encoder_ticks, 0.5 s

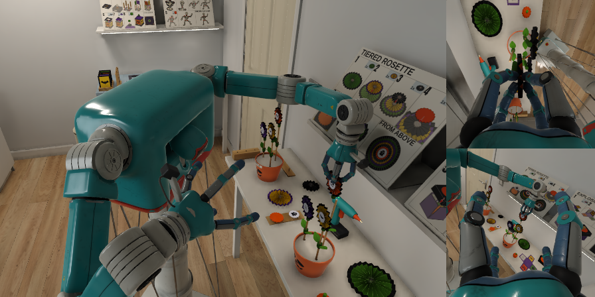R joints 18 44 32 120 -57 82 -96, 351 -295 576, 25 96 -7, 89 -26 -37, 126, tips 0 -73 123, 72 0 123, 0 72 123, -72 0 123. L joints 87 26 -63 60 -93 99 -48, 550 91 398, -3 -2 -100, -15 -99 3, 12, tips 0 12 122, 13 0 122, 0 -13 122, -12 0 123. Torso joints 609. Base. Camera 518 -724 953, -32 79 -52, 93 38 1
2250,2544,2407,3419,1398,2978,952,126,0,-73,123,72,0,123,0,72,123,-72,0,123,3043,2344,1335,2733,994,3172,1507,12,0,12,122,13,0,122,0,-13,122,-12,0,123,609,0,0,2048

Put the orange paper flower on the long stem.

2250,2544,2407,3418,1398,2978,952,126,0,-73,123,72,0,123,0,72,123,-72,0,123,3044,2329,1328,2687,987,3162,1476,0,0,6,119,4,0,118,-1,-3,117,-1,0,117,609,0,0,2048
